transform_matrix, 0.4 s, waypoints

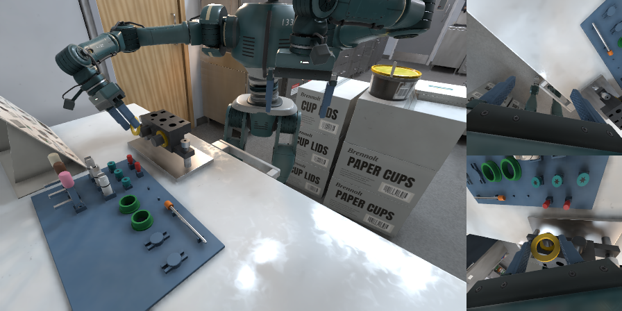R 483 -353 171, -9 50 -86, -42 -81 -42, 57. L 515 111 286, 0 0 -100, 0 -100 0, 110. Base. Camera 1039 77 498, -81 -17 -56, -21 98 2
right matrix: 0.905 -0.415 -0.092 0.483 -0.320 -0.807 0.496 -0.353 -0.281 -0.419 -0.863 0.171; gripper: 0.057
left matrix: 1.000 0.000 0.000 0.515 0.000 -1.000 -0.001 0.111 0.000 0.001 -1.000 0.286; gripper: 0.110
base: 0.000 0.000 0.000

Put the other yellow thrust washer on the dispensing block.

right matrix: 0.868 -0.432 -0.245 0.442 -0.207 -0.763 0.613 -0.385 -0.451 -0.481 -0.752 0.121; gripper: 0.047
left matrix: 1.000 0.000 0.001 0.515 0.000 -1.000 0.000 0.110 0.001 0.000 -1.000 0.286
